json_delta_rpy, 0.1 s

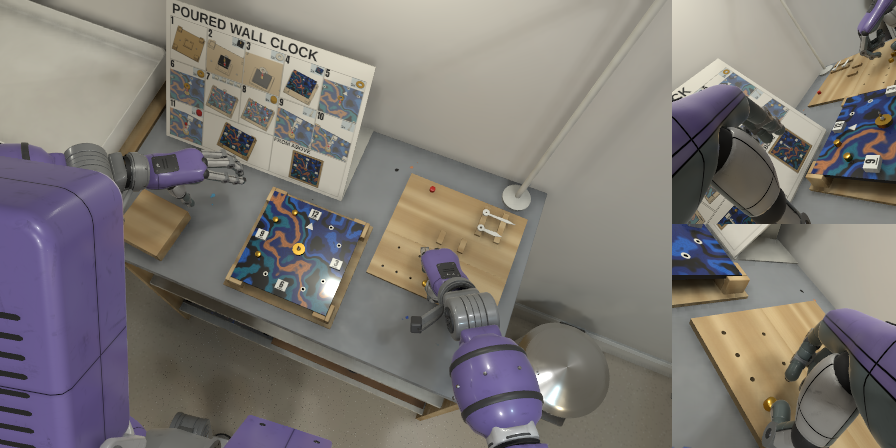R 492 -328 31, 6 3 -100, 91 40 7, 11, tips 18 28 107, 17 66 108, 6 43 74, -10 40 66. L 512 100 139, 21 -31 -93, -53 76 -37, 96, tips 15 9 124, 21 -102 125, 4 -102 125, -12 -103 122. Base. Camera 152 -238 1033, 37 11 -92, 28 -96 0

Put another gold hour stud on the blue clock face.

{"right": {"position": {"x": 0.6, "y": -0.2, "z": -5.1}, "grip": 0.11}}
